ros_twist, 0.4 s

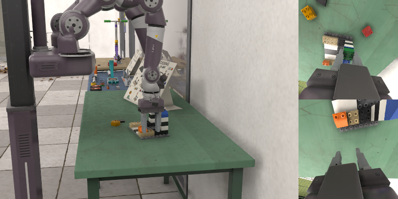R 336 -244 64, -1 0 -100, 100 2 -1, 48. L 425 -23 112, 1 0 -100, 100 2 1, 31. Base. Camera -101 -1500 480, 32 92 -22, 95 -33 0

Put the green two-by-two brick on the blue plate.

right_twist: {linear: {x: 0.000, y: 0.000, z: 0.000}, angular: {x: 0.00, y: 0.00, z: 0.00}}
right_gripper: {position: 0.048}
left_twist: {linear: {x: 0.000, y: 0.000, z: -0.017}, angular: {x: 0.00, y: 0.00, z: 0.00}}
left_gripper: {position: 0.000}
cmd_vel: {linear: {x: 0.000, y: 0.000}, angular: {z: 0.000}}
